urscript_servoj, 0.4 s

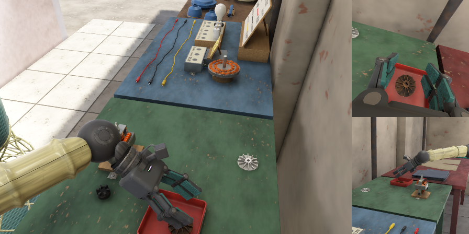R joints 99 38 83 103 47 66 74, 923 -89 860, 80 4 -61, 5 -100 1, 63. Torso joints 407. Camera 1027 -427 1389, -27 73 -63, 94 35 0
servoj([1.7288, 0.6638, 1.4473, 1.7928, 0.8129, 1.1435, 1.2854])
rq_move(110)
set_torso([0.407])

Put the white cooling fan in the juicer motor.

servoj([1.7305, 0.5648, 1.4544, 1.6596, 0.9269, 0.9851, 1.0993])
rq_move(76)
